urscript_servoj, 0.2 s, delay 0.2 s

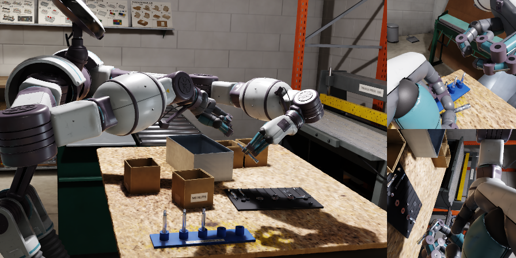R joints 98 83 -68 135 77 -35 -44, 616 -247 285, 82 -2 -57, 6 100 4, 7, tips 24 39 133, 27 77 135, 9 55 93. L joints 108 -2 -87 45 141 -101 -39, 660 -204 212, -67 19 -72, 29 96 -2, 0, tips 24 -46 133, 27 -67 135, 9 -55 79. Torso joints 498. Base. Camera 481 -1726 615, 1 98 -21, 100 0 4
servoj([1.7129, 1.4502, -1.1856, 2.3608, 1.3398, -0.6174, -0.7740]) # right
rq_move(241) # right
set_thumb([0.024, 0.039, 0.133]) # right
set_index([0.027, 0.077, 0.135]) # right
set_middle([0.009, 0.055, 0.093]) # right
servoj([1.8919, -0.0393, -1.5152, 0.7789, 2.4691, -1.7592, -0.6776]) # left
rq_move(255) # left
set_thumb([0.024, -0.046, 0.133]) # left
set_index([0.027, -0.067, 0.135]) # left
set_middle([0.009, -0.055, 0.079]) # left
set_torso([0.498])
set_base([0.000, 0.000, 0.0000])

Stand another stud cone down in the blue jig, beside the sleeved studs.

servoj([1.7120, 1.4505, -1.1862, 2.3602, 1.3411, -0.6156, -0.7759]) # right
servoj([1.8745, -0.0441, -1.4992, 0.7982, 2.5285, -1.6448, -0.4677]) # left
set_thumb([0.025, -0.049, 0.132]) # left
set_index([0.028, -0.064, 0.134]) # left
set_base([0.000, 0.000, 0.0001])
